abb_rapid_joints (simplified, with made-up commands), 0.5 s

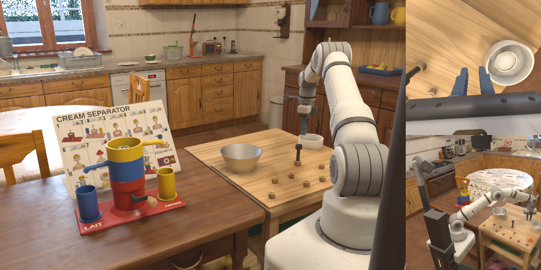R joints 45 55 60 0 65 -69, 556 -493 106, 0 1 -100, 40 -92 -1, 19. Torso joints 486. Base. Camera -256 676 582, 75 -57 -33, -61 -79 -3
MoveAbsJ [45.0,55.3,59.9,0.5,65.3,-68.9], v10, fine, tool0;
g_MoveTo 19.0;
Set_torso [486.1];
Set_base [0.0,0.0,0.0];

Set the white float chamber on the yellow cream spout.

MoveAbsJ [47.0,61.3,52.5,0.3,66.5,-70.7], v100, fine, tool0;
